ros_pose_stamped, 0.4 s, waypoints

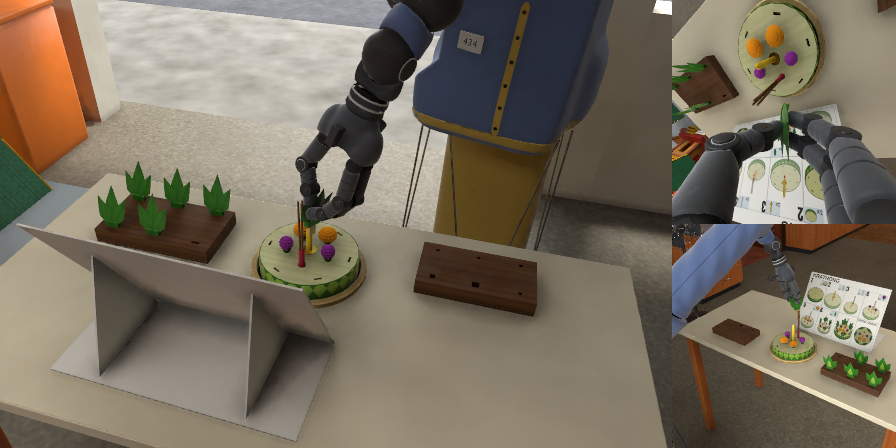R 823 -50 1016, 24 -30 -92, 22 94 -25, 0, tips 0 -11 176, 15 11 178, -15 9 177. Base. Camera 1451 359 1542, -69 -41 -60, -52 85 2
pose: {position: {x: 0.8233, y: -0.0503, z: 1.0161}, orientation: {x: 0.092, y: 0.976, z: -0.142, w: 0.135}}
gripper: {position: 0.0000}
thumb: {thumb_x: 0.0000, thumb_y: -0.0108, thumb_z: 0.1757}
index: {index_x: 0.0152, index_y: 0.0113, index_z: 0.1779}
middle: {middle_x: -0.0152, middle_y: 0.0090, middle_z: 0.1773}
base: {forward: 0.0000, left: 0.0000, turn_left: 0.000}

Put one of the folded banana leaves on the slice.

pose: {position: {x: 0.8195, y: -0.0457, z: 0.9458}, orientation: {x: 0.301, y: 0.934, z: -0.166, w: 0.100}}
thumb: {thumb_x: 0.0000, thumb_y: 0.0109, thumb_z: 0.1647}
index: {index_x: 0.0152, index_y: -0.0087, index_z: 0.1679}
middle: {middle_x: -0.0152, middle_y: -0.0067, middle_z: 0.1703}
base: {forward: 0.0001, left: 0.0001, turn_left: 0.000}
